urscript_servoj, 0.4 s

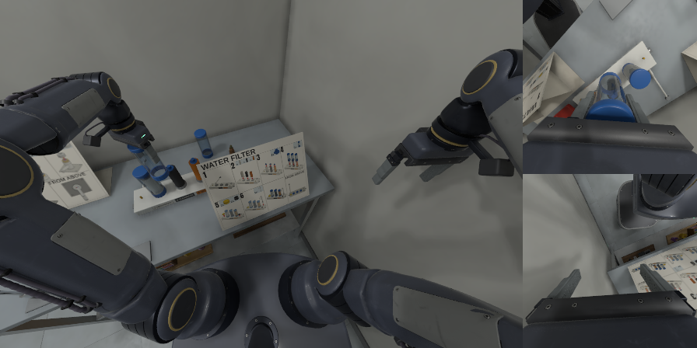R joints 34 -20 16 99 -14 93 -20, 260 -358 382, 0 0 -100, 0 100 0, 110. L joints -14 17 -26 82 -13 79 -35, 459 341 292, -1 1 -100, 43 90 0, 57. Torso joints 575. Base. Camera 45 -5 720, 59 -4 -80, -7 -100 0
servoj([0.5903, -0.3421, 0.2786, 1.7257, -0.2385, 1.6297, -0.3480]) # right
rq_move(0) # right
servoj([-0.2379, 0.2987, -0.4567, 1.4344, -0.2242, 1.3756, -0.6028]) # left
rq_move(124) # left
set_torso([0.575])
set_base([0.000, 0.000, 0.0000])

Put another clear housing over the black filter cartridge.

servoj([0.5903, -0.3437, 0.2775, 1.7263, -0.2380, 1.6305, -0.3492]) # right
servoj([-0.2158, 0.4558, -0.4646, 1.1960, -0.1507, 1.4654, -0.4370]) # left
rq_move(134) # left
set_base([0.000, 0.000, -0.0001])
